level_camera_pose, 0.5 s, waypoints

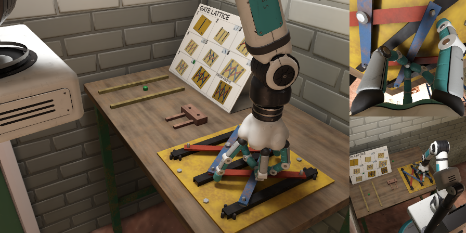R 186 483 561, 0 100 0, 49 0 -87, 12, tips 0 -15 132, 90 -29 145, 8 11 132, -9 12 132, -89 -29 145. Base. Camera 512, 0 52 86, 100 0 0
R546621390500600500549500413012t500500500i500500500m500500500r500500500l500500500 B500500500

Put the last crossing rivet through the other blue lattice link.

R546621390500600500549500413024t500494499i514496492m503505499r497505499l487496493
